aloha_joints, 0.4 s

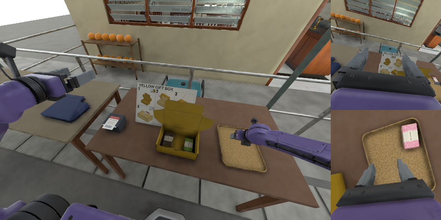R joints 109 52 42 97 -99 -44 -107, 604 -321 103, 48 -3 -88, -7 -100 0, 62. L joints 143 116 81 142 51 71 12, 432 391 527, 98 -3 -19, -2 -100 4, 94. Torso joints 788. Base. Camera 129 18 727, 69 15 -71, 22 -98 0
[2.503, 2.028, 1.408, 2.485, 0.898, 1.246, 0.207, 1.00, 1.902, 0.902, 0.733, 1.684, -1.732, -0.770, -1.863, 0.66, 0.788, 0.000, 0.000, 0.000]

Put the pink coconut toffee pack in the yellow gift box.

[2.503, 2.027, 1.409, 2.484, 0.899, 1.248, 0.207, 1.00, 1.806, 0.935, 0.772, 1.372, -1.464, -0.648, -2.326, 0.66, 0.788, 0.000, 0.000, 0.000]
